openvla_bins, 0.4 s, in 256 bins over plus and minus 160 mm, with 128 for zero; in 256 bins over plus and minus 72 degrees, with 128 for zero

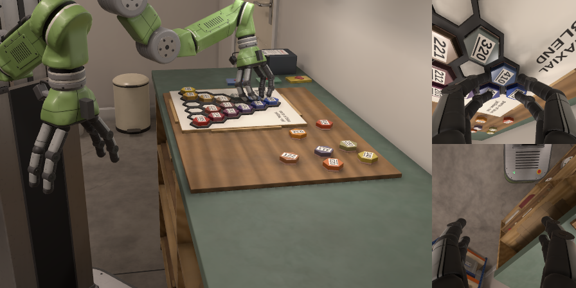R -246 40 912, -2 92 40, 59 -31 74, 126, tips 18 -74 147, 18 74 147, -18 74 147, -18 -74 147. L 131 -152 1612, 21 97 13, 76 -25 60, 49, tips 18 31 147, 18 -33 146, -18 -28 146, -18 28 146. Base. Camera 554, 2 -92 -40

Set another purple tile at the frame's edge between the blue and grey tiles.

128 128 128 128 128 128 255 128 128 128 128 128 128 128 128 128 128 128 128 128 109 120 128 128 128 110 128 131 128 128 128 128 128 125 128 128 131 128 128 128 128
